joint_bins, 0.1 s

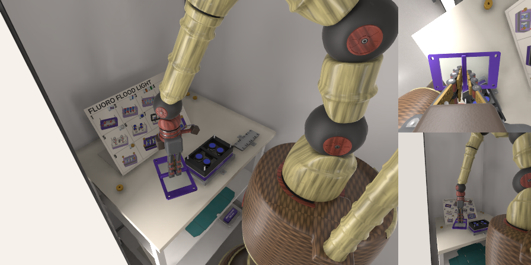R joints -5 9 37 111 2 22 -41, 459 39 119, 1 1 -100, 70 -71 0, 11. Torso joints 345. Base. Camera 166 514 775, 29 -70 -66, -93 -38 0

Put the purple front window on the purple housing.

140 123 128 133 129 128 146 13 128 128 128 128
